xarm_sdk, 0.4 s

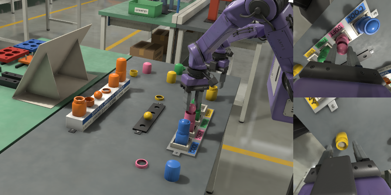R 345 -265 81, 0 0 -100, 93 -38 -1, 65. L 403 101 119, -1 0 -100, 80 59 0, 34. Base. Camera 318 1276 682, 19 -88 -42, -96 -25 9
right.set_servo_cartesian([345.3, -265.4, 81.0, -179.7, 0.0, 67.8])
right.set_gripper_position(592)
left.set_servo_cartesian([403.0, 100.6, 119.3, -179.8, -0.3, 126.4])
left.set_gripper_position(306)
base.move(0.0, 0.0, 0.0)

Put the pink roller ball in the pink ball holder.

right.set_servo_cartesian([344.5, -265.0, 38.3, -179.8, -0.3, 67.6])
left.set_servo_cartesian([402.6, 101.2, 105.0, -179.9, 0.2, 126.5])
left.set_gripper_position(252)
base.move(-0.1, 0.0, 0.0)
